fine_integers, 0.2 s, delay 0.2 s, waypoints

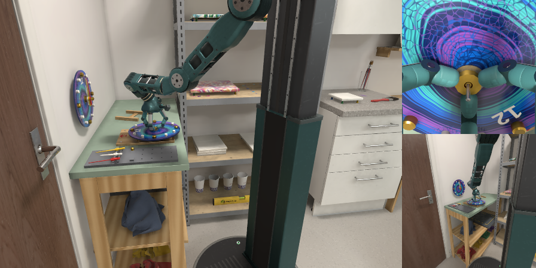R 276 -427 895, -1 0 -100, 100 3 -1, 22, tips 0 -20 136, 17 10 136, -15 9 136. Base. Camera 582 684 1330, -41 -83 -38, -89 45 0
27601,-42666,89527,-21811,-22489,116,2172,0,-2018,13641,1703,983,13561,-1527,881,13598,0,0,0

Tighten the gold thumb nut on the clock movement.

27710,-42499,89457,-19054,-24909,12,2623,0,-2252,13640,1943,1106,13584,-1782,1013,13643,-2,1,-1
